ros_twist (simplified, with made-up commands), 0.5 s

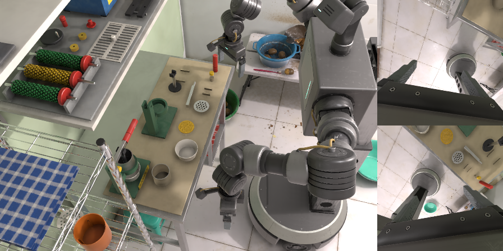R 414 -73 350, 0 0 -100, 68 -73 0, 110. L 389 499 279, 0 0 -100, 0 -100 0, 110. Base. Camera 379 970 1371, 13 -58 -80, -99 -12 -7

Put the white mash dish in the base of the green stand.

right_twist: {linear: {x: 0.091, y: 0.094, z: -0.138}, angular: {x: 0.50, y: -0.35, z: 0.23}}
right_gripper: {position: 0.110}
left_twist: {linear: {x: 0.000, y: 0.000, z: 0.000}, angular: {x: 0.00, y: 0.00, z: 0.00}}
left_gripper: {position: 0.110}
cmd_vel: {linear: {x: 0.000, y: 0.000}, angular: {z: 0.000}}
